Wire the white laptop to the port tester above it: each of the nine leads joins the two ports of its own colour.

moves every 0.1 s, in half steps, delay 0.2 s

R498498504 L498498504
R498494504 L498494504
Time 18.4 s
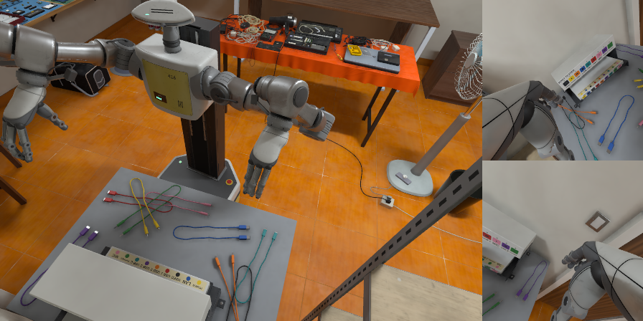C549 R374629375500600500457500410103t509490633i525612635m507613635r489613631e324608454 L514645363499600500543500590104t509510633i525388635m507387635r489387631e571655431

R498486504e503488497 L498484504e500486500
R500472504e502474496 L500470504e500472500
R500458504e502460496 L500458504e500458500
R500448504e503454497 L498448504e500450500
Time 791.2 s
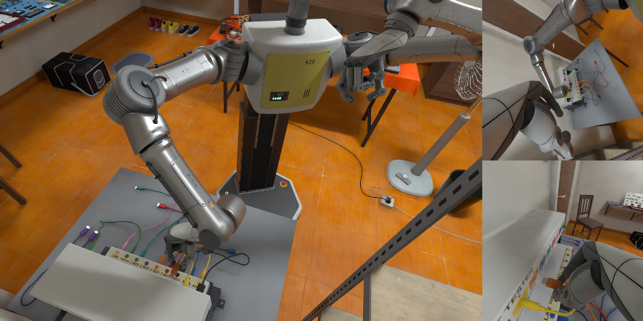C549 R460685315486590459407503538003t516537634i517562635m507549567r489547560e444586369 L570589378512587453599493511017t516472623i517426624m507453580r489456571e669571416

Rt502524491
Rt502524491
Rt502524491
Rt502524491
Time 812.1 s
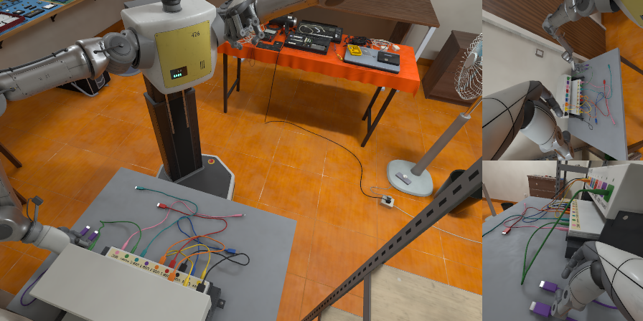C549 R372723350515590542586509450011t516531622i518571624m507547580r489543571e335607390 L505587432531586460587492549017t516472623i517426624m507453580r489456571e579571510

R500504500500502500500
R507498499500506500500
R515496496499510502500
R520496496499512502500
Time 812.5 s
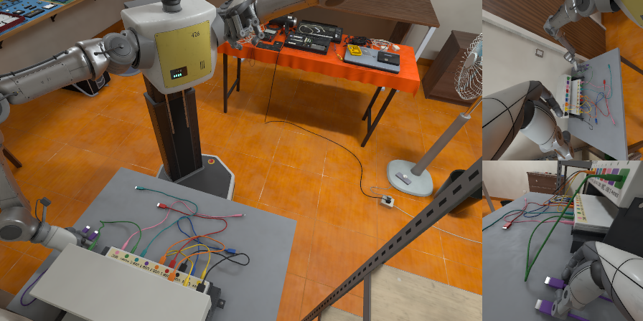C549 R373728352514590542585510449011t516531622i518571624m507547580r489543571e336610389 L505587431531586460587492549017t516472623i517426624m507453580r489456571e579571510

R521496492500514500500
R519498493498514499500
R516498494498512499500
hold
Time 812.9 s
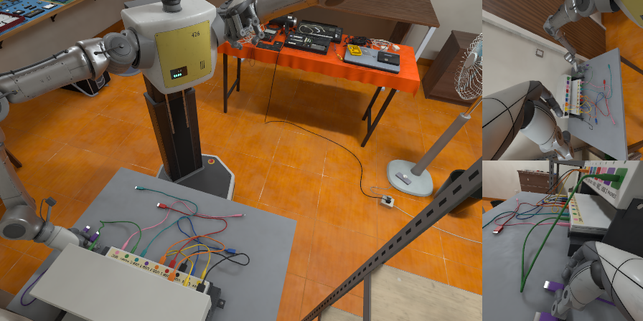C549 R377727350517590541581511442011t516531622i518571624m507547580r489543571e336609389 L505587432531586460587492549017t516472623i517426624m507453580r489456571e579571510

R504498502
R498502504496500494500
R497506503492500490500
R496506505493500490500
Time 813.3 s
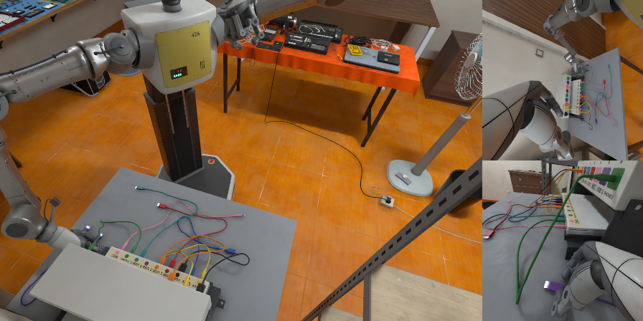C549 R379727349520590540578510438012t516531622i518571624m507547580r489543571e336609390 L505587431531586460587492549017t516472623i517426624m507453580r489456571e579571510

R496504505
hold
R498504504i500501501
hold
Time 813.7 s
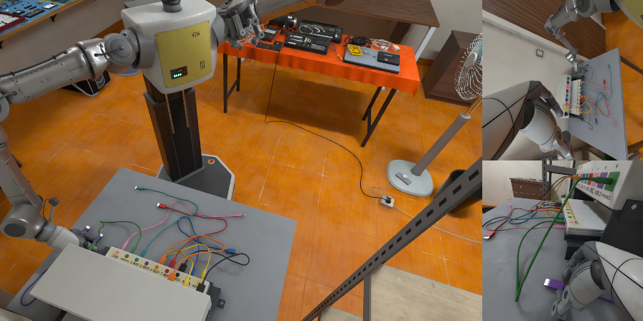C549 R378728349525590536578503438011t516531622i518570623m507547580r489543571e335611390 L505587432531586460587492549017t516472623i517426624m507453580r489456571e579571510

Ri499501501
Rt500501500i499500501 Lt500499500i500501500
R498502505t501504500i500496501
R495502506
Rt501505500i500496500
R497502507t501504500i500496500
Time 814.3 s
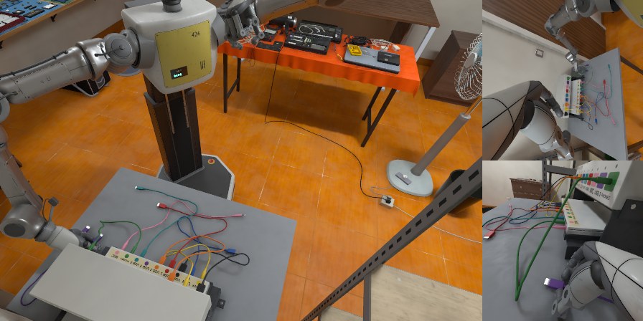C549 R378728349525590536578503438008t517533622i518568623m507547580r489543571e335611391 L505587432531586460587492549016t516472623i517427624m507453580r489456571e579571510

Rt501504500i500496501
Rt500503499i500498499
R500496504t501510496i502491496m500500497r500500497
R498488504t502518492i503484491
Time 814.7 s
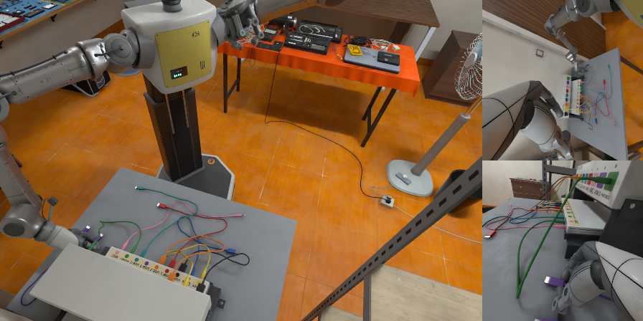C549 R378728349525590536578503438003t517537622i519566623m507547580r489543571e334611391 L505587432531586460587492549015t516472623i517427624m507453580r489456571e579571510

R491468505500498500500t501517493i503484492m500500496r500500497
R480448506498494499500t501511497i502490496m500500497r500500497
R463426514498482499500t500507498i501493497m500500497r500500497
R449412525500472500500t500508498i501492497m500500497r500500497
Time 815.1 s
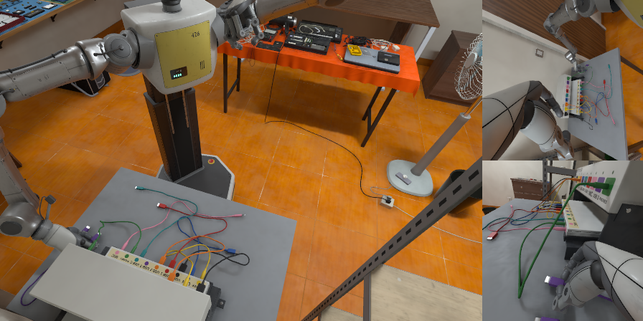C549 R376725350524590536579504439001t518538621i519565622m507547576r489544568e333609392 L505587431531586460587492549015t516472623i517427624m507453580r489456571e579571510

R451406539502460501500t500510496i501490495m500500497r500501497
R465414552502450501500t501513495i502488494m500500497r500501497
R491438562502440501500t501515494i503486493m500500497r500501497
R514464566503434499500t501517493i503484492m500500497
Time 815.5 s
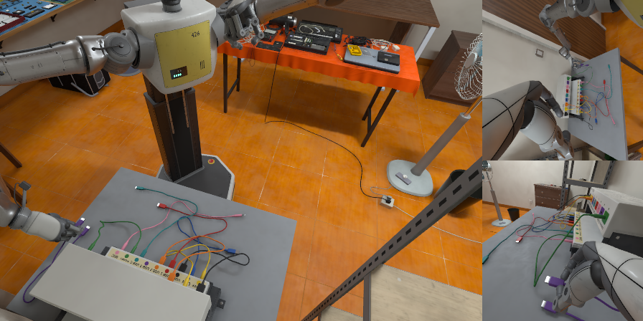C549 R367707356516590540590503458002t518538622i519565623m507547572r489544564e329598398 L504587432531586460587492549015t516472623i517427624m507453580r489456571e579571510

R531484567504430500500t501518492i503482490m500501498r500501498
R536492565503430499500t501518493m500501498
R539496568502430501500t502519492i502481490m500501499r500502499
R541496569502430501500t502519492
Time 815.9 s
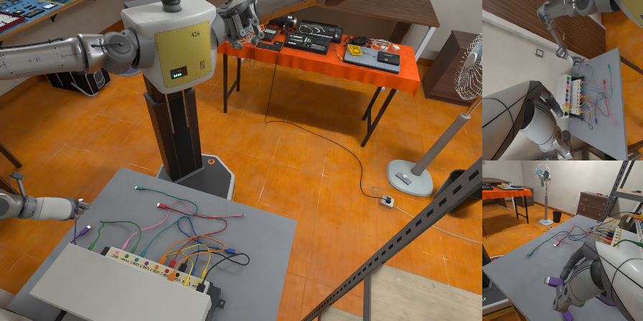C549 R369701369496590543600504502001t518538621i522564623m507548569r489545561e328594400 L505587431531586460587492549015t516472623i517427624m507453580r489456571e579571510

R545494574502422501500t502519492e530506468
R554494575503414499500t502519492
R560496565503408499500t502519492
R562498557502408501500t502519492
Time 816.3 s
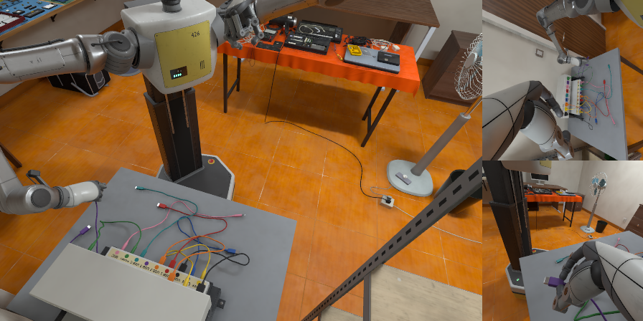C549 R376700382474590535585504552002t518538621i521564623m507548568r489547560e332595396 L504587432531586460587492549015t516472623i517427624m507453580r489456571e579571510

R565498550502408501500t503519492
R563498549502408501500e593522432 L499502502502498501500
R563498549502408501500 L494516493507490503500
R564496547502408501500 L489536482517478510500
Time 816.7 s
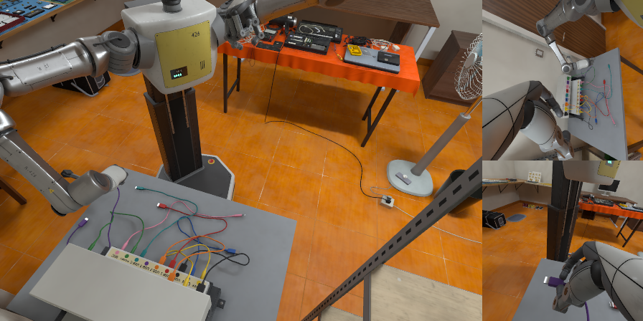C549 R388700392458590513536504593002t518538621i521564623m507548568r489547560e343598385 L505587431531586460587492550015t516472623i517427624m507453580r489456571e579571510

R562498546502408501500 L480566462531462519500
R561498545502408501500 L474594446542448524500
R559498545502410501500e645522457 L473610435549438527500
R558498542500410500500 L472616432553434529500
